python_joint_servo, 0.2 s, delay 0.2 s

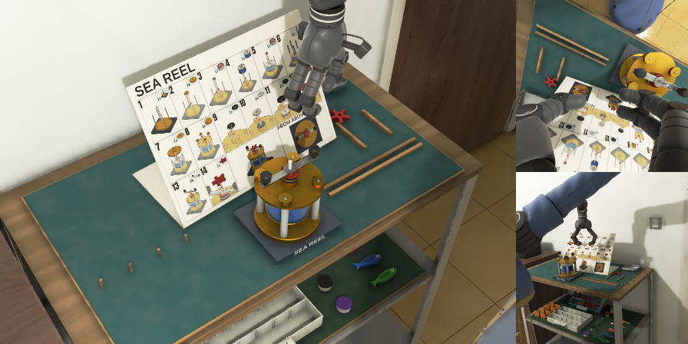R joints 130 35 -123 118 -68 24 67, 669 -171 229, 0 1 -100, -22 98 1, 48, tips 0 -36 159, 15 35 160, -15 35 160. Torso joints 674. Base. Camera 54 594 1039, 49 -49 -72, -70 -72 1
arm.servo_j([2.269, 0.607, -2.142, 2.066, -1.179, 0.420, 1.162])
arm.gripper.move(0.048)
arm.move_thumb(0.000, -0.036, 0.159)
arm.move_index(0.015, 0.035, 0.160)
arm.move_middle(-0.015, 0.035, 0.160)
torso.move(0.674)
base.move(0.000, 0.000, 0.000)

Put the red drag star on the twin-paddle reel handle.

arm.servo_j([2.259, 0.680, -2.160, 2.013, -1.233, 0.405, 1.557])
arm.move_thumb(0.000, -0.037, 0.159)
arm.move_index(0.015, 0.036, 0.161)
